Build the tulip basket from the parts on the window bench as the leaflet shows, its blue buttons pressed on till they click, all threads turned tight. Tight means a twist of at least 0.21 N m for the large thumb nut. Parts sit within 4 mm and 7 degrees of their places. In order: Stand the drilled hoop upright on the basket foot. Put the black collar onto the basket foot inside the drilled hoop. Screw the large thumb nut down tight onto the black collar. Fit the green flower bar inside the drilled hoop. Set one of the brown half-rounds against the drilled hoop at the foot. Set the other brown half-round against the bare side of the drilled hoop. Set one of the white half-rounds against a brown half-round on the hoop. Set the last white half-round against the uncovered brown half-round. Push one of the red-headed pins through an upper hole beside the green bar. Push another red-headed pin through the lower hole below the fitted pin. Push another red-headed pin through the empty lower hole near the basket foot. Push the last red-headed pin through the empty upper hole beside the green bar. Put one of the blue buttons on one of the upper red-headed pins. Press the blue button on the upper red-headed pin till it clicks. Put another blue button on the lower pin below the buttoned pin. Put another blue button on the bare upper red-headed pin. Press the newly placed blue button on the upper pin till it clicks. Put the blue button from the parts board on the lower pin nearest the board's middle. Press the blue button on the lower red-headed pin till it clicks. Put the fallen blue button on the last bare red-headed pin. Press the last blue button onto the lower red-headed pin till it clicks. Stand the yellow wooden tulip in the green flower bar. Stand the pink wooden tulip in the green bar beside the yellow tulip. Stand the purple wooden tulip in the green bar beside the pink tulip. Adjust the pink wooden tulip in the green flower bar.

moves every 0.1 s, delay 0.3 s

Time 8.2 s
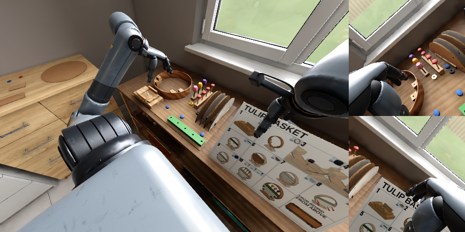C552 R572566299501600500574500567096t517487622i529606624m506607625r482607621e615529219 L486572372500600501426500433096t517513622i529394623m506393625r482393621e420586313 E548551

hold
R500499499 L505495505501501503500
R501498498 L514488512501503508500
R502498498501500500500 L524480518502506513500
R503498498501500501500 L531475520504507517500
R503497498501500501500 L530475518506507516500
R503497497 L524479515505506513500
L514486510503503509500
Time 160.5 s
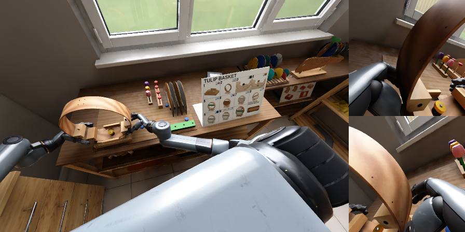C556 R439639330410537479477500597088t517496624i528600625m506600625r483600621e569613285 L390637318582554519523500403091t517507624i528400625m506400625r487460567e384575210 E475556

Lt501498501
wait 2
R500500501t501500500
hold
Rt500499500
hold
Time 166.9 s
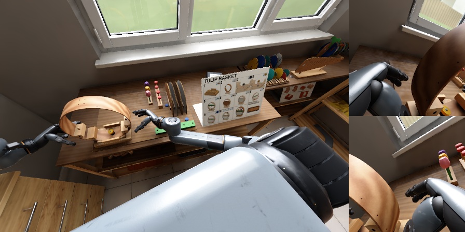C556 R451634333410538479477500597096t517489622i529605624m506605625r482605621e581608287 L379629315582554519523500403096t516511622i529395624m506395625r487460567e382571209 E475556

R510482508502500493500t500513501i499489501m500489500r501489500 L496506482495499507500t501491501i499511501m500511500
R513472510502499490500t500513501i499487500m500489500r501488500 L495508475492499510500t500486501i499513500m500512500
R512466510503499487500i499490500m500489500r501488500 L497509472490498511500t500487500i499510499m500512500
R508459511504499484500i499490500m500488500r501488500 L503509470487498511500t500489500i499510500m500512500
R502455509504499482500i499489500m500488500r501488500 L510509468485498512500t500488500i499512500m500512500
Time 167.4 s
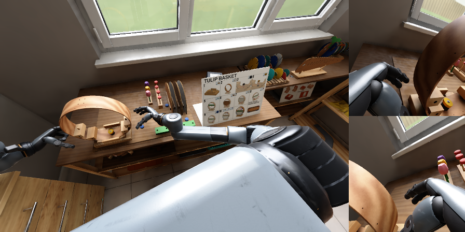C556 R455627336413546480477500597079t517499623i528593625m506595625r483594621e587595301 L377632308576563516525495403080t517502624i528407625m506405625r487460567e381566204 E475556

R495454505505499482500t500502498i499490500m500488500r501488500e485438541 L518508467484499512500t500487500i499512500m500512500
R489454502506498483500t500508500i499489500m500488500r501488500 L526505467485500512500t500489500i499511500m500512500
R484454499507497483500t500511500i499488500m500488500r501488500 L535499473489503511500t500492500i500505500m500505500
R480456496507497483500t500511500i499488500m500488500r501493500 L543494480493506510500t500498500i500504500m500504500
R475458493507497484500t500510500i499493500m500494500r500495500e458464522 L546488493498508511500t500498500
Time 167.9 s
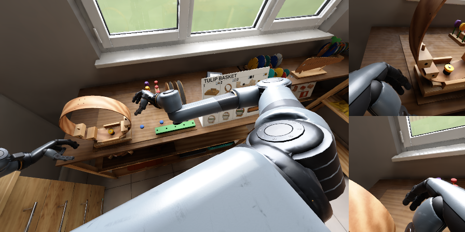C556 R455604340432571484476498597054t517507624i526577625m506577625r485575621e584563325 L383638290559580499531476408043t517483624i526424625m506424625r487460567e380545195 E475556

R471461491507496485500t500511500i500496500m500496500r500496500 L545483507502509511500i500503499m500503499
R468464489507496486500t500511500r500497500 L540481521506509511500i500501500m500501500
R466468487507497486500t500503499i500497499m500498499 L533481531508509512500t500499500
R464471485506498486500t500505499i500495499m500497499 L525483537508508513500
R462474484505500486500t500501500i500499500m500499500e438470497 L518486541509506514500
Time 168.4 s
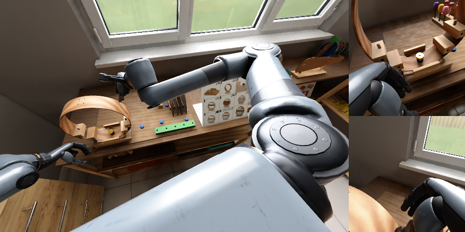C556 R442583337456590491468494595026t517524624i525566625m506566625r486566621e561544336 L406631289540591491523480405034t517479624i526429624m506428624r487460567e381537192 E475556

R460479482504501485500t500505500i500499500m500499500 L514491544509505515500
R459484481503502484500t500502500i500503500m500501500 L510496545508504515500e498543531
R463491482501504485500m500501500 L506507541506502513500
R468498485500505488500 L503516535505501512500
R477504489500504491500 L503521525504500509500
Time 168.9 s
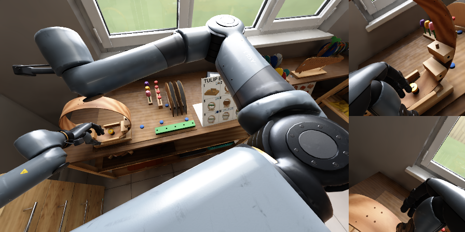C556 R423570328484599499467495594018t517529623i525563624m506564624r486565621e526530332 L415625311513599502515500401034t517479624i526428625m506428625r487460567e379557203 E475556

R485507492500504494500 L502521516502500506500
R493505496500502497500 L501514507501500503500
L500505502
hold
hold
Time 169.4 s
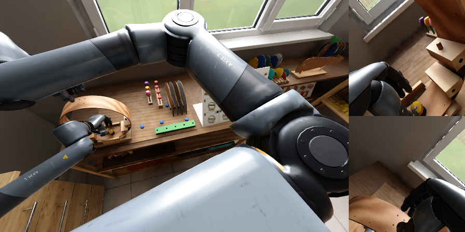C556 R412572323500600499473501596020t517529623i525565624m506565624r486565621e507528322 L415633324499600508514508401034t517479624i526428625m506428625r487460567e382573214 E475556

hold
hold
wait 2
L499499500
hold
hold
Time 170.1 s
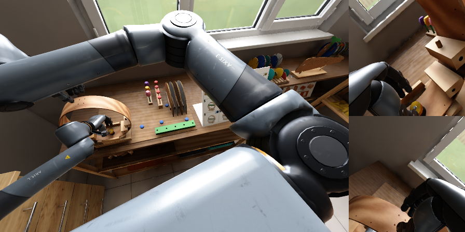C556 R412572323500600500473500596020t517529623i525565624m506565624r486565621e507528322 L415634324499600508514508401034t517479624i526428625m506428625r487460567e382573214 E475556

hold
R500509501500501500500 L500506500
R501517501 L499511501500500501500
R500517500 L498513501
R500513500e499502500 L498513500
R500511500 L499513499
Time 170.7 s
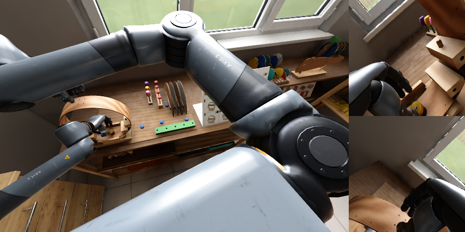C556 R412575323500600500474500597020t517529623i525565624m506565624r486565621e507530323 L415635324499600508514508401034t517479624i526428625m506428625r487460567e383574214 E475556

R501511500 L499512500501500500500
R501512500500500499500 L499507501
R500512501i500499500
hold
Rt500503500i500498500m500499500
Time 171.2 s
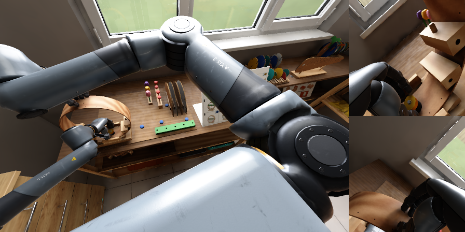C556 R411578324499600500474500597020t517529623i525566625m506565624r486565621e507530324 L414641325498600509514509401034t517479624i526428625m506428625r487460567e384578214 E475556

Rt500507498i500496499m500498499 L499501501
Rt501509498i500495499
L498502502
Rm500499500 L498502503
hold
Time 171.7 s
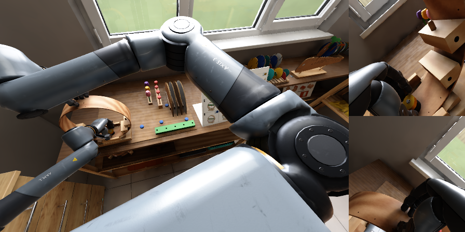C556 R411579323499600500474500596016t517531622i525564624m506563624r486565621e507530323 L413641325498600509514509401034t517479624i526428625m506428625r487460567e384578214 E475556

Rt500505499 L499502502
Rt500503500i500499500m500501500
Rt500502500i500501500
Rt500500501m500501501
Rt500499501m500501501
R500505502i500502501 L499497502
R500493501 L499489502
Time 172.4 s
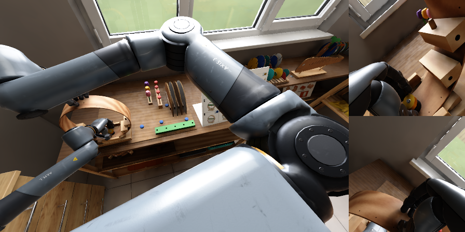C556 R411579323499600499474500596014t517532623i525563624m506563624r486565621e507530324 L413642325498600509514509401034t517479624i526428625m506428625r487460567e384578215 E475556

R499481500501500500500t500498500 L498484501
R500471498t500497500i500501500m500501500 L499481500
R501476497500500501500m500501500 L500484499
R501488498 L500492499
hold
hold
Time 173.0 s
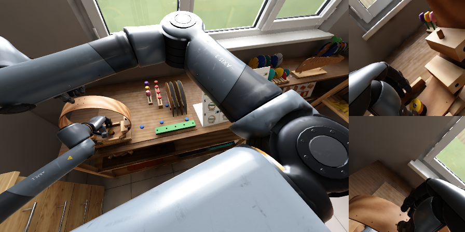C556 R412570322499600500474500597018t517530623i525565625m506564624r486565621e507527322 L413635325499600509514509401034t517479624i526428625m506428625r487460567e383573213 E475556

hold
hold
hold
L502499499e499497500
R501500500 L502499499e499497500
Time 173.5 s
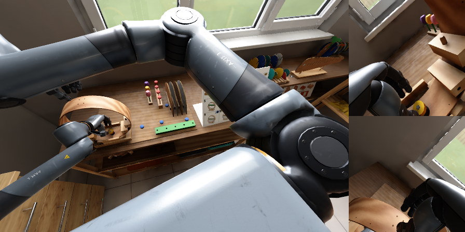C556 R412569322499600499474500597020t517529623i525565624m506565624r486565621e507526322 L413634325499600509514509401034t517479624i526428625m506428625r487460567e383573213 E475556

Le500499500
hold
L501500500
hold
R506500504499500503500t500494500i501506500m500507500r499506500 L501496495499500497500t500505500i501494500m500494500
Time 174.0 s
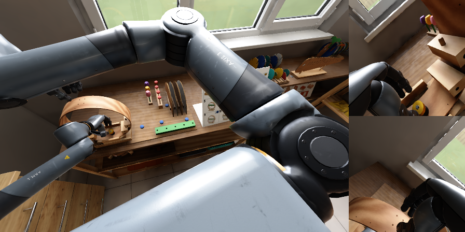C556 R412569322499600499474500597020t517529623i525565624m506565624r486565621e507526322 L414634324498600509514509401034t517479624i526428625m506428625r487460567e382573213 E475556

R517500509498499508500t500488500i501512500m500512500r499512500 L503489485496500492500t500511500i501489500m500489500
R530502514497499514500t500484500i502516500m500516500r499515500e549509527 L502483472492500488500t500515500i501485500m500485500
R543506518497498518500t500482500i502517500m500517500r498517500 L500478459488499485500t500517500i502483500m500483500
R551513520496498520500t500482500i502517500m500517500r498517500 L493476451485496484500t500518500i502483500m500483500
R553521520495498522500t500482500i502516500m500517500r498517500 L485477446484494484500m500488500
R550528520495498523500t500487500i501512500m500513500r499513500e589536503 L474481447486492484500
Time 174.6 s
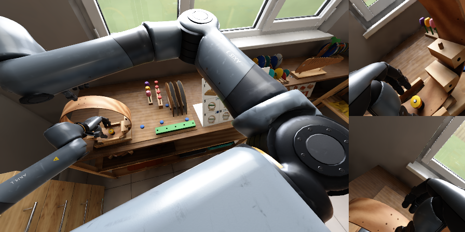C556 R421569327484599496473499596047t517515623i526579625m506579625r485579621e528531332 L415629315512599501515499401060t517491624i527415625m506415625r487460567e379559206 E475556

R545534519495499522500e584536490 L462484451489489483500
R540540517494500522500e574537480 L451487462493487483500
R535546517494500522500 L439490478498486483500
R530551516493501522500 L434494496505487482500
R523555513493502522500 L436498514511490483500
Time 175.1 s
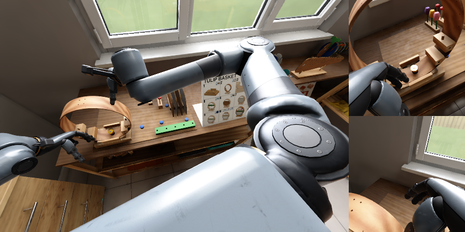C556 R446583337445583487471495596089t517494623i528599625m506600625r483600621e573551332 L402619287543589482524470408090t517507624i528401625m506400625r487460567e384527191 E475556

R517558507493502521500 L444503528515494484500
R510561501492502520500 L453508541519498485500
R503562495492503518500 L470515549520501487500
R495558487494503514500 L497525549518502490500e500570534
R488548482495503511500 L519531541515503492500e508562526
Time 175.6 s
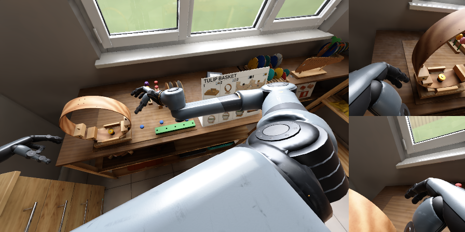C556 R458610341418553479474496596090t517494623i528599625m506600625r483600621e592582309 L372617293571570505529476407090t517506624i528401625m506400625r487460567e379543199 E475556

R483532481497502507500 L528530527510502495500e511546515
R484518485499501503500 L524520516506501498500e508526507
R491507493 L513510506e504511500
R497502498
hold
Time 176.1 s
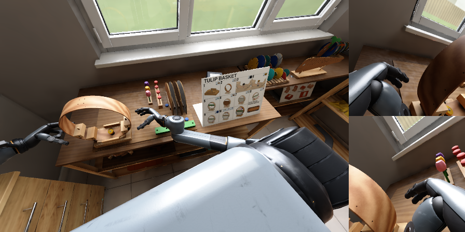C556 R453633333408533478477500597090t517494623i528599625m506600625r483600621e580611279 L376629315582554518522499403089t517506624i528401625m506400625r487460567e382571211 E475556

hold
L500500500
hold
R500500501 L500500501
R500500502 L500500501
hold
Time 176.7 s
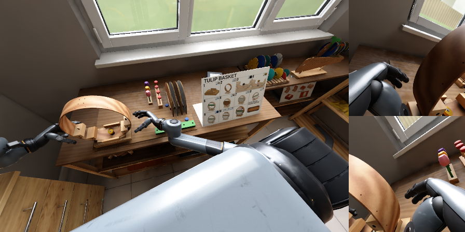C556 R451634332408533479477500597090t517494623i528599625m506600625r483600621e579611279 L378630316582554519523500403089t517506624i528401625m506400625r487460567e382572211 E475556

hold
L500500500
hold
R494502498 L506503501
R486505496 L514507502500499501500
R481506495 L518510503
R481505496500499500500 L517510503500499500500
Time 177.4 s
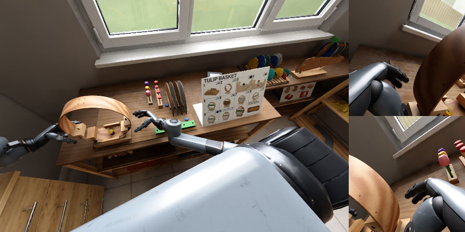C556 R451634332408533479477500597090t517494623i528599625m506600625r483600621e578612279 L378630316582554519523500403089t517506624i528401625m506400625r487460567e382572211 E475556

R482505496 L518510503
R483506496 L518510503
R488504497 L512506502
hold
hold
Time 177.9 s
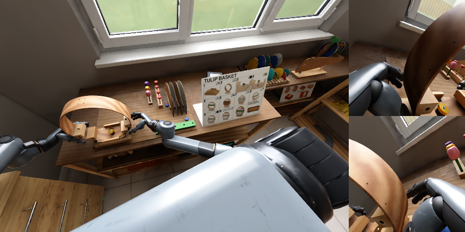C556 R441638330408533478476500597090t517494623i528599625m506600625r483600621e568615278 L388635318582554520524500403089t517506624i528401625m506400625r487460567e383574209 E475556

hold
R500500500
hold
hold
hold
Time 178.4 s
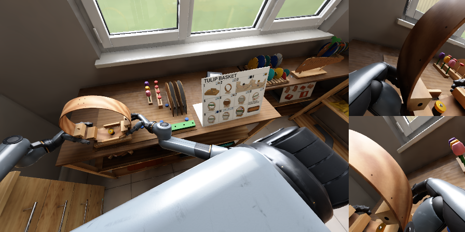C556 R439638329408533478476500597090t517494623i528599625m506600625r483600621e567615278 L389636318582554520524500403090t517507624i528401625m506400625r487460567e383575209 E475556

R500500503 L500500501
R499500505 L500500502
hold
R500500501499500500500 Lt500499500
hold
hold
